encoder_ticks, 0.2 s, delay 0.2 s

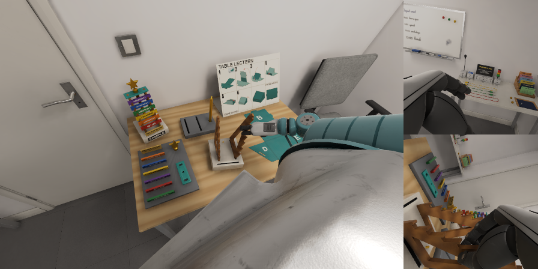R joints -38 28 45 105 108 -58 -114, 286 -477 966, 64 -9 -77, 50 80 33, 3, tips 15 37 124, 21 55 125, 4 56 125. L joints 26 119 -5 138 -118 89 -22, 381 484 1345, 75 14 -64, 15 -99 -4, 96, tips 15 12 123, 21 -106 124, 4 -106 125. Torso joints 427. Base. Head -42 51. Camera 91 -51 1478, 47 -42 -77, -67 -75 0
1615,2367,2561,3239,3276,1384,753,3,15,37,124,21,55,125,4,56,125,2347,3397,1989,3613,704,3066,1797,96,15,12,123,21,-106,124,4,-106,125,427,0,0,2048,1573,2626

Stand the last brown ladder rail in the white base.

1593,2379,2547,3283,3218,1420,797,0,16,47,121,20,47,123,4,52,123,2347,3397,1988,3613,704,3066,1797,96,15,12,123,21,-106,124,4,-106,125,427,0,0,2048,1573,2626
